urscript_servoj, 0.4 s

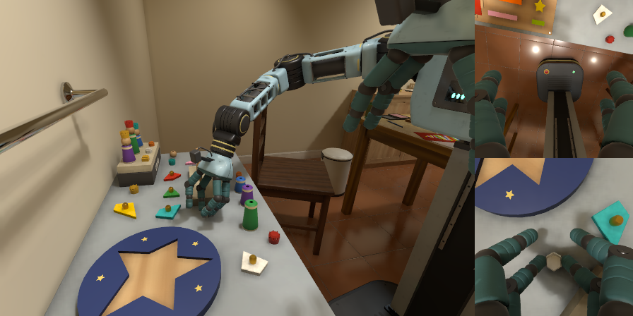R joints 73 57 -95 90 76 -42 99, 587 -261 37, 44 23 -87, 47 -88 0, 34, tips 19 -25 131, 19 26 131, -19 16 133, -19 -17 133. L joints 107 27 -86 98 -73 99 -17, 433 58 296, 0 0 -100, 0 -100 0, 112, tips 19 66 131, 19 -66 131, -19 -66 131, -19 66 131. Torso joints 624. Base. Camera 700 203 368, -37 -84 -39, -92 39 2
servoj([1.2795, 0.9970, -1.6493, 1.5648, 1.3208, -0.7300, 1.7318]) # right
rq_move(176) # right
set_thumb([0.019, -0.025, 0.131]) # right
set_index([0.019, 0.026, 0.131]) # right
set_middle([-0.019, 0.016, 0.133]) # right
set_ring([-0.019, -0.017, 0.133]) # right
servoj([1.8737, 0.4728, -1.5034, 1.7082, -1.2736, 1.7331, -0.3014]) # left
rq_move(0) # left
set_thumb([0.019, 0.066, 0.131]) # left
set_index([0.019, -0.066, 0.131]) # left
set_middle([-0.019, -0.066, 0.131]) # left
set_ring([-0.019, 0.066, 0.131]) # left
set_torso([0.624])
set_base([0.000, 0.000, 0.0000])

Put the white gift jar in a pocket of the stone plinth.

servoj([1.4125, 1.1426, -1.5508, 1.7435, 1.3581, -0.9329, 1.8156]) # right
rq_move(177) # right
set_thumb([0.019, -0.026, 0.131]) # right
set_middle([-0.019, 0.012, 0.132]) # right
set_ring([-0.019, -0.013, 0.132]) # right
set_base([0.000, 0.000, 0.0002])
